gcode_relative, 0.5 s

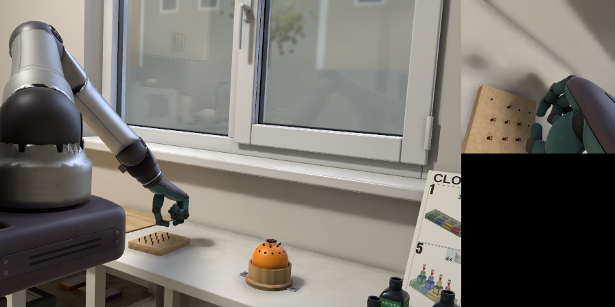R 609 220 50, -6 -17 -98, 95 -32 0, 3, tips 18 34 107, 19 60 108, 7 43 74, -10 40 66, -21 39 59. Base. Camera -366 -612 410, 82 56 -12, 56 -82 5

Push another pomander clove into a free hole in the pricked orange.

G91 G1 X0.2 Y1.5 Z-4.8 A0.1 B0.0 C0.5 S3.0
